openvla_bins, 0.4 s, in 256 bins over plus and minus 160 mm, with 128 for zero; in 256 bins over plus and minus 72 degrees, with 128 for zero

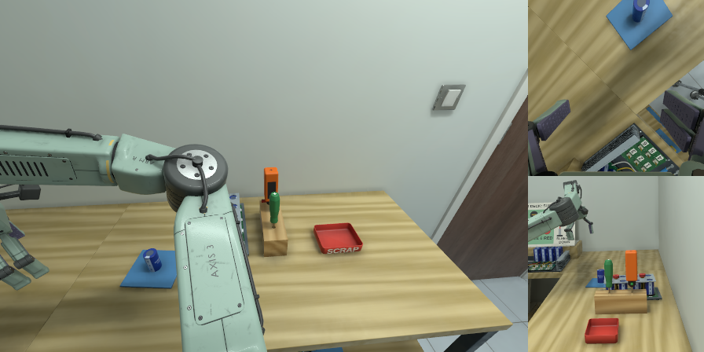R -464 157 419, -2 77 64, 76 43 -49, 120. Base. Camera 553, 0 -85 -52

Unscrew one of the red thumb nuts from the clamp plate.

184 108 161 138 180 183 255 128 128 128
